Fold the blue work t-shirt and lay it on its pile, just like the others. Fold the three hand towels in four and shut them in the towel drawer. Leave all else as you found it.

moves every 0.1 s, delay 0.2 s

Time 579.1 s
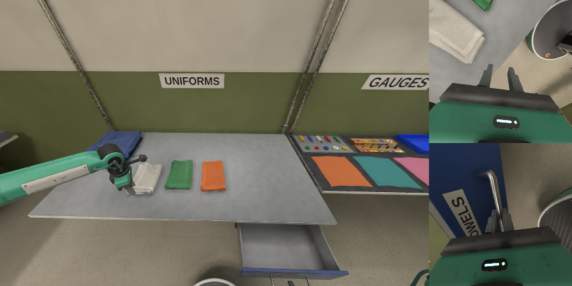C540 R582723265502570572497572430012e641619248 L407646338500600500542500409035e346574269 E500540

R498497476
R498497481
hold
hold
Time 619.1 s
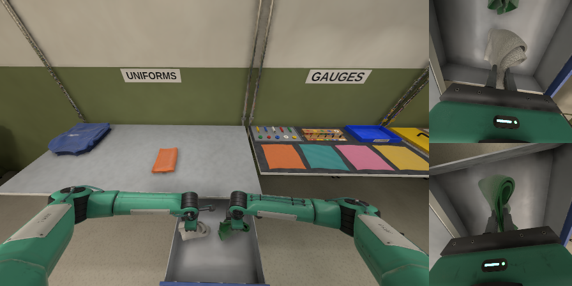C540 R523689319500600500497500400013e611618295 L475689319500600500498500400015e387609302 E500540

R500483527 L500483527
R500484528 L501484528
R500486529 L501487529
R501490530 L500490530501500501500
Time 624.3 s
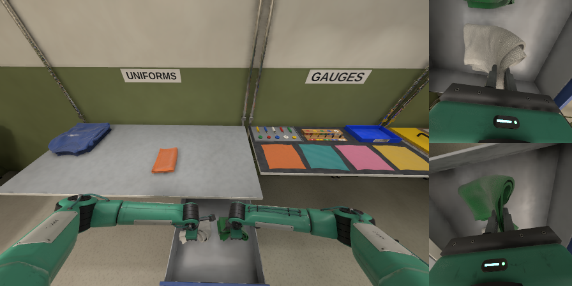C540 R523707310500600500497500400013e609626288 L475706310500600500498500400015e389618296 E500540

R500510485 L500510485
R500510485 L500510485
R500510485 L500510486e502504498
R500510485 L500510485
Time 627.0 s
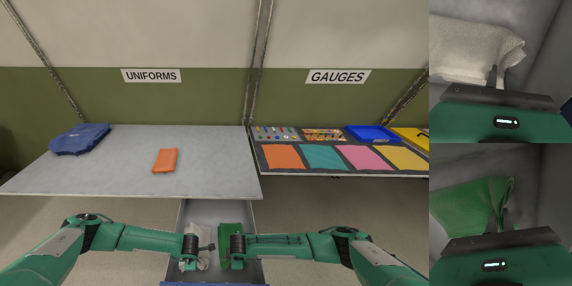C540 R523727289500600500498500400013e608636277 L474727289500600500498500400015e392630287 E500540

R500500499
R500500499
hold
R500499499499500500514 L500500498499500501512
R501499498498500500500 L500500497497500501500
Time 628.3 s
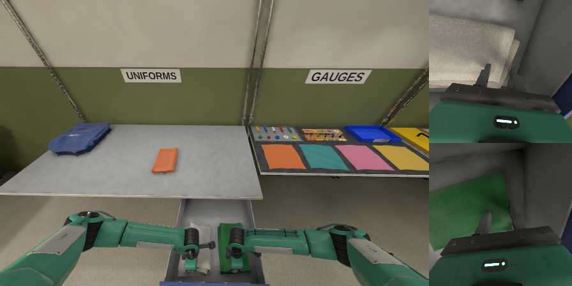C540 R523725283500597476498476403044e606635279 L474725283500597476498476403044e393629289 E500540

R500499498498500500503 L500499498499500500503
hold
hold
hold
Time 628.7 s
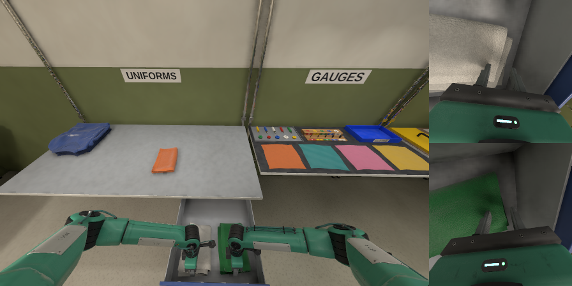C540 R523725281500595469497469405047e606635280 L475725282500595469498469405044e393629289 E500540

L500499499500500500503
hold
hold
R499486500503500500500 L499487501502500500500
R499472502505500500500e510489506 L499473503505500500500
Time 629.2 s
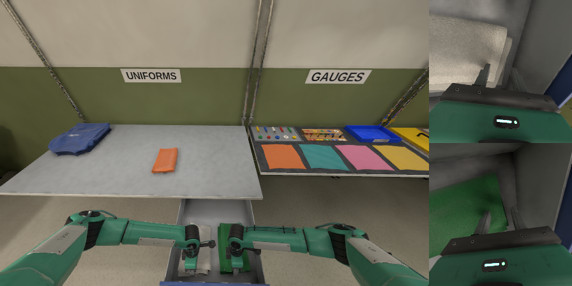C540 R523725281500595469497469405047e606635280 L475725281500595469498469405047e393629289 E500540

R500466505506500500500e512487508 L500467505506500500500
R500468506506500500500e510488507 L500468506506500500500
R500469507506500500500 L501469508506501500500
R500469509506500500500 L501469510506500500500
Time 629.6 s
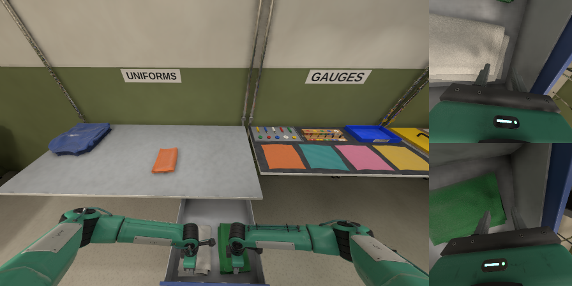C540 R523714283500597476498476403047e610631282 L474714283500597475498475403047e389624291 E500540

R500469512506500500500 L500470512506500500500
R500469514507500500500 L500470514506500500500
R500470515506500500500 L500470515507500500500
R500473516506500500500 L500472516506500500500e497485511
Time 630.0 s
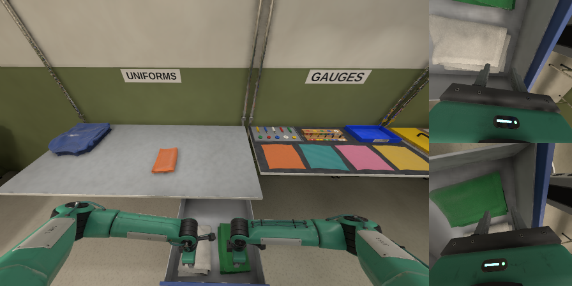C540 R523701288500599485497485401047e613626285 L474701288500599484497484401047e386619294 E500540

R500483510 L500483510504500500500
L500494503
R500499499
hold
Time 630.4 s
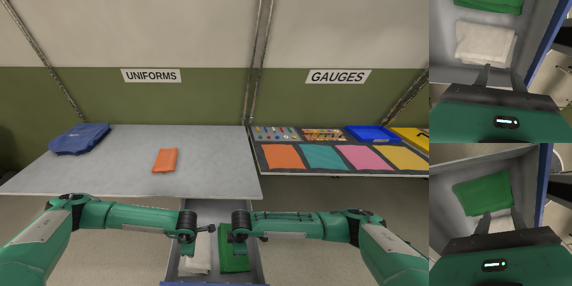C540 R523691293500600491497491400047e614623287 L474691293500600492497492400047e385614296 E500540

hold
hold
R511488503502500500500 L493484512502500500500
R521476507503500500497 L486468526504499500500
R526473508504500500500 L482462532505499500500
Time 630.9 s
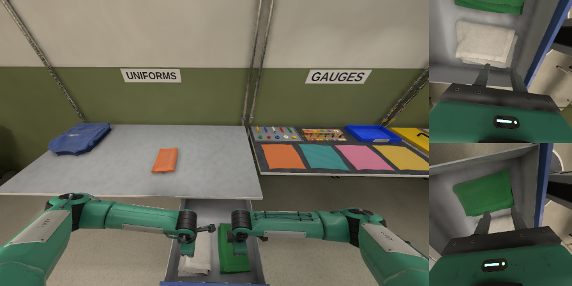C540 R523691293500600492498492400047e616622287 L474691294500600492497492400047e383613297 E500540

R525476508504500500500 L482466532505499501500
R524479507504500499500 L481472533505499501500
R522483506503500499500 L480479534505499500500
R521487505503500500500 L479486536504499500500
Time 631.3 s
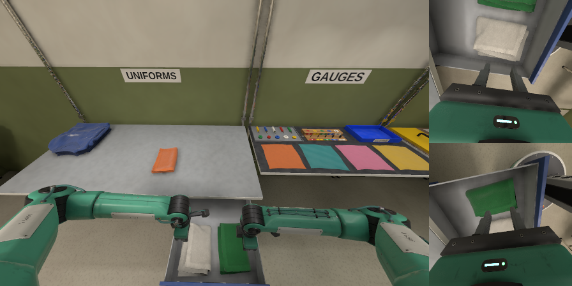C540 R534680297500600498497498400044e626613284 L467676308500600499499499400047e376602298 E500540

R520490505504500500500 L478490537503499500503
R519493505504500500500 L477492538503499500500
R518493504504500500500 L477493540503499500500
R517494504504500500500 L476494541503499500500e494486500
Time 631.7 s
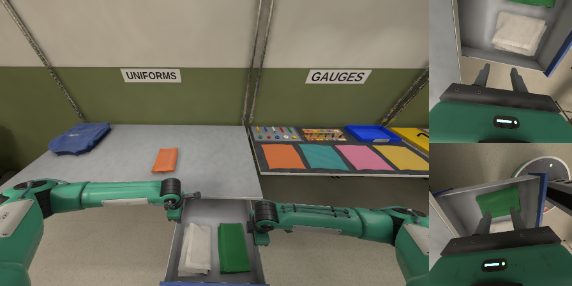C540 R543675299500600503498503400044e634607280 L458670324500600504500504400050e370595296 E500540

R516494503503500500500 L475495541503500500500
R517495503503500499500 L475495542503500500500
R517496503504500499500 L475496542503499500500
R517497503504500500500 L476497542503499500500
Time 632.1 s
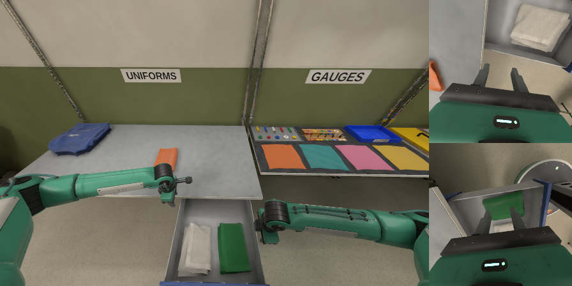C540 R550673301500600508498508400044e640602275 L447668342500600508501508400050e367590295 E500540

R518498503504500500497e513486489 L475498542503499500500
R519498503504500500497 L476499541503499500500
R520499503504500500500 L476500541503499501503
R521499502504500500500 L477502541503500501500
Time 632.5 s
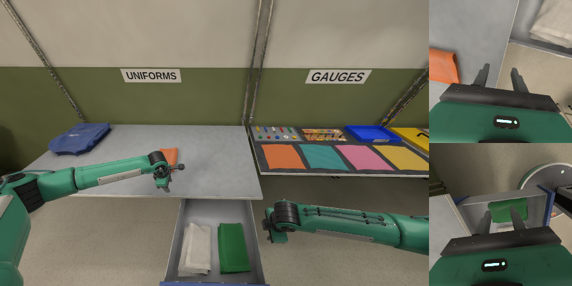C540 R558672303500599514498514401040e646597269 L436667361500599512503512401050e367588297 E500540

R521499502504500500500 L476504540503500500500
R522499502505500500500 L476507539503500500500
R523499502505500500500 L477509540
R523499502505500500500 L477510540502500501500
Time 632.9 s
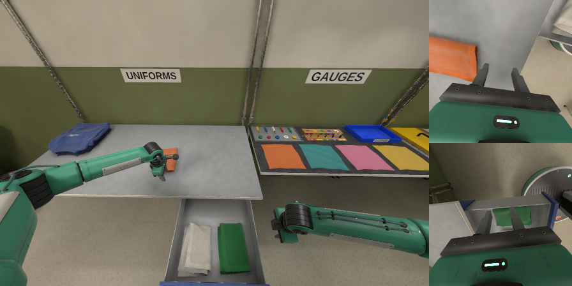C540 R567672304500598520498520402041e651591261 L426669379500599516503516401053e371589300 E500540

R522500502504500500500 L478510537502500501500
R514500501 L486506522
L496502507
L499499500501500500500
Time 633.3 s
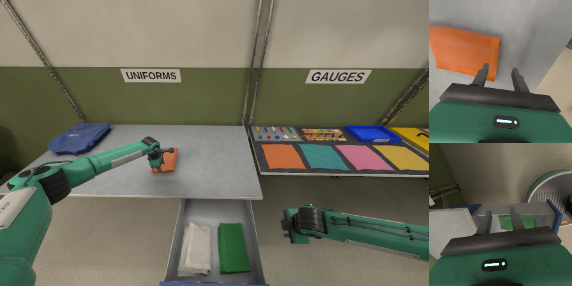C540 R576672305500597526497526403041e655586254 L417673395499598518503518402053e379591305 E500540

L500499498
R500499499
hold
hold
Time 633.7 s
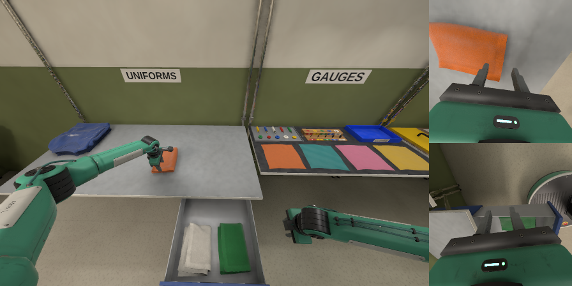C540 R577672305500597526497526403041e655586254 L417673396499598518503518402053e379591305 E500540

L501499499
hold
hold
hold
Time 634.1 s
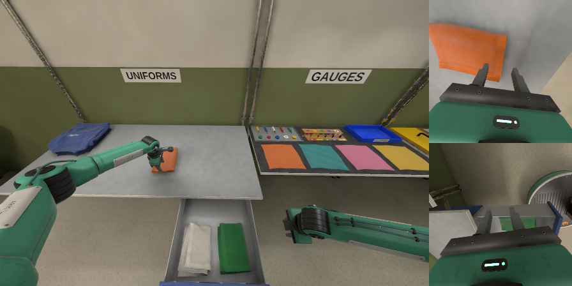C540 R577672305500597526497526403041e655585254 L417673396499598518503518402053e379591305 E500540

L495507503501499500500
L490516508501498500500
L491521508
L494521507500498500500
L496522504
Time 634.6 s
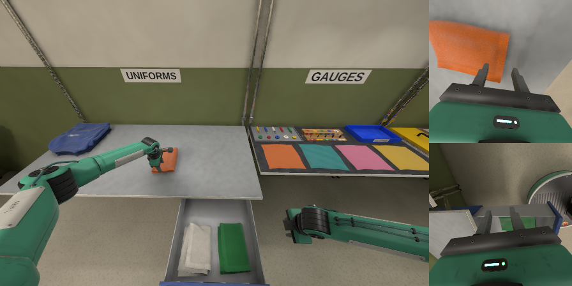C540 R577672305500597526497526403041e655585254 L414678399499598519505519402053e382594307 E500540

L497521502
L499513500501500500500
hold
hold
